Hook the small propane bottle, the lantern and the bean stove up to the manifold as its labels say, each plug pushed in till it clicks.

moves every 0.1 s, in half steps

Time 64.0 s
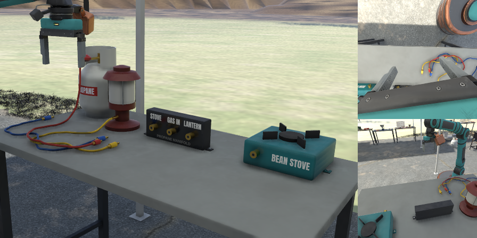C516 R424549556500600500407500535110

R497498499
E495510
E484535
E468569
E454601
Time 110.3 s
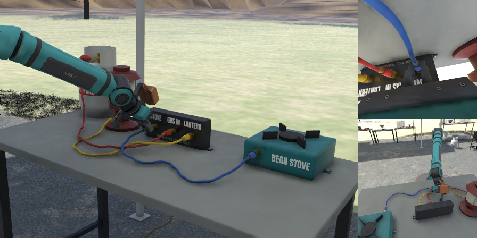C516 R481619635539574554419500559016

R516498523503500498500
hold
hold
R506498508
R500498500
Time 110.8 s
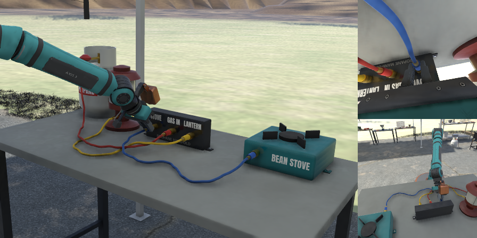C516 R482619635539574554419500558016

R496498498
R495498496
R495498496
hold
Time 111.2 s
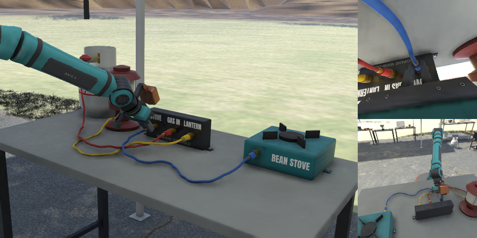C516 R482620635540573555419500559016

hold
R496498498500500500528
R496494498
R490480490
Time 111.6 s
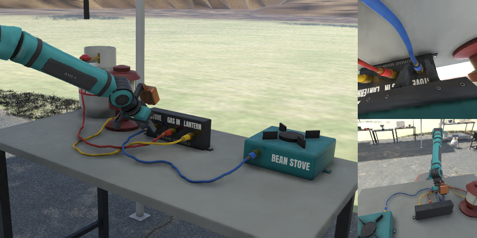C516 R482619635540573555419500558044

R482458478500500500512
R470432462
R463414448502500499515
R454402437
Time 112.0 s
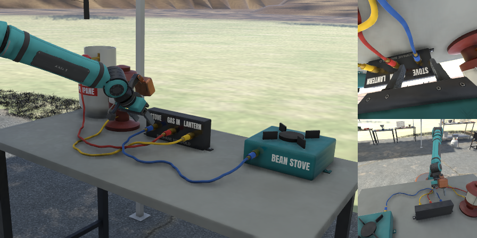C516 R477608629540573556419500559065

R451400432503500498517
R450406435
R455418441503500498509
R464436454
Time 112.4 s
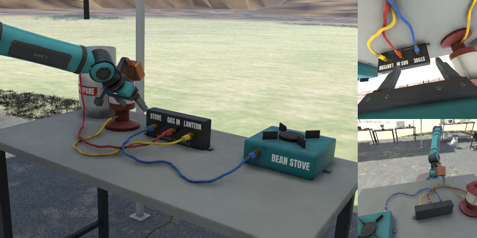C516 R469593618541571557419500558091

R474452464502500499500
R484472482
hold
R498496497
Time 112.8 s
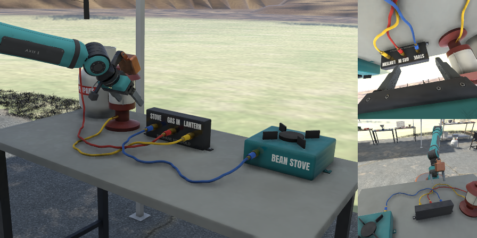C516 R466588614541571557419500558091

hold
hold
hold
hold
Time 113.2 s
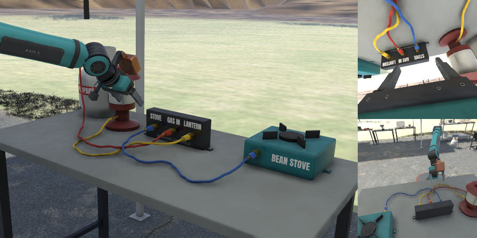C516 R466588614541571557419500558091

hold
hold
hold
hold
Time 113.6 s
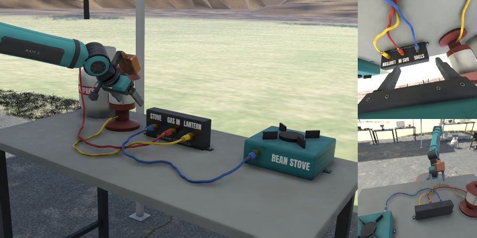C516 R467588614541571557419500558091

done
